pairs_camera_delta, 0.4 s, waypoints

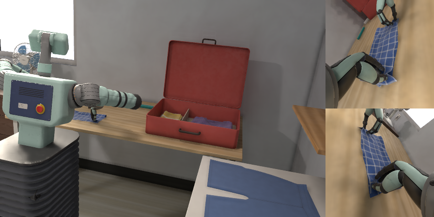R -463 70 2015, -8 95 31, -51 -31 80, 12, tips 13 27 105, 18 52 105, 3 52 105. L -683 35 2063, -8 95 31, -86 9 -50, 11, tips 13 -27 105, 18 -51 105, 3 -51 105. Base. Camera 748, 8 -95 -31

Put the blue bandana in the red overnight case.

R: position x=+3 y=+1 z=-3 grip=+11 thumb thumb_x=+0 thumb_y=-5 thumb_z=+0 index index_x=+0 index_y=+5 index_z=+0 middle middle_x=+0 middle_y=+5 middle_z=+0 | L: position x=-4 y=+1 z=-2 grip=+11 thumb thumb_x=+0 thumb_y=+4 thumb_z=+0 index index_x=+0 index_y=-5 index_z=+0 middle middle_x=+0 middle_y=-5 middle_z=+0 | base forward=+0 left=+0 turn_left=+0.0
